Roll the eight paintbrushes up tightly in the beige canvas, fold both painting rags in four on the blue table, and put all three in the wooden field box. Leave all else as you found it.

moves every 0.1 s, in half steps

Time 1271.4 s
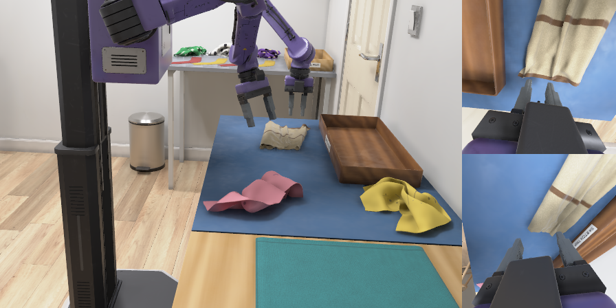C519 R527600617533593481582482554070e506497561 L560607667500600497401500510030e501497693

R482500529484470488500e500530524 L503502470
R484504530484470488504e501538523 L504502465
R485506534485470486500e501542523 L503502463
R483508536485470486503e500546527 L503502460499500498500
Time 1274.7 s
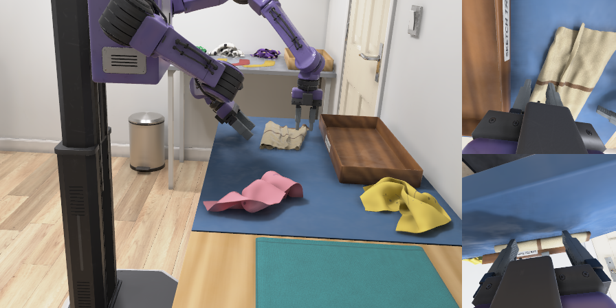C519 R520616641574567492510500599092e496559565 L563610636499600495401500510033e509502675

L500500500500502500497
L500502500502502499495
L500508503504502499495
L498514504504504499496
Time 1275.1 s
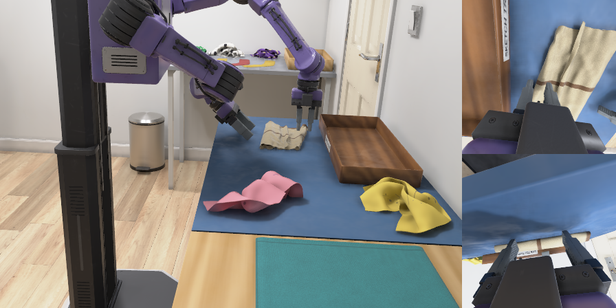C519 R520616641574567492510500599092e496559565 L563611637500600496401500511024e509502674

L500518506504504499500
L501520504503504500500
L501520504503502500500
L500522503503502500500
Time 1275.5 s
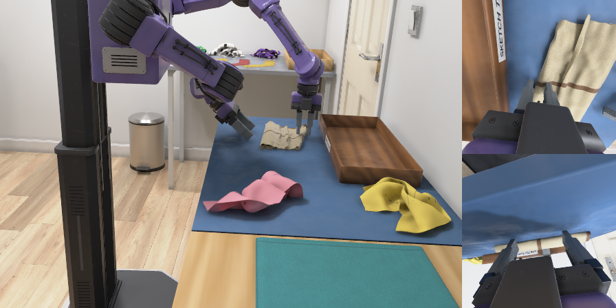C519 R520616641574567492510500599092e496559565 L563614637500600498401500514024e510504673

L500520503504502499500
L498520501
L500518500
L500514500
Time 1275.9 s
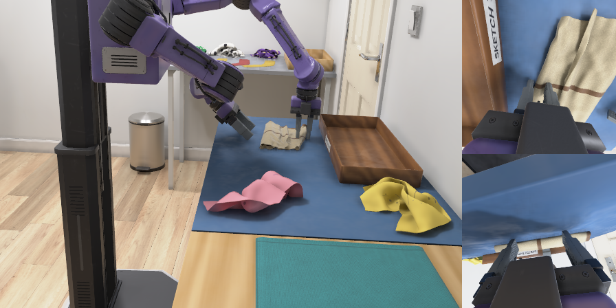C519 R520616641574567492510500599092e496559565 L563618637500600499401500514024e511506672

hold
hold
hold
L497500500500502500494
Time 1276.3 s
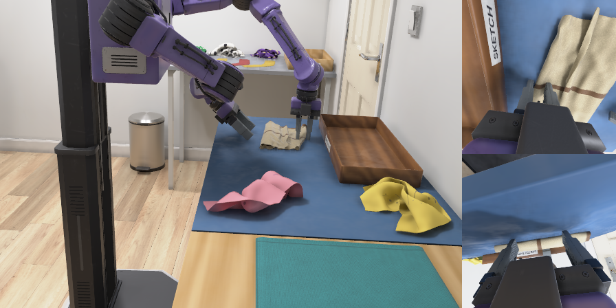C519 R520616641574567492510500599092e496559565 L563618638500600499401500514024e511507671

hold
L496500501500500500495
hold
L496500501500500500496
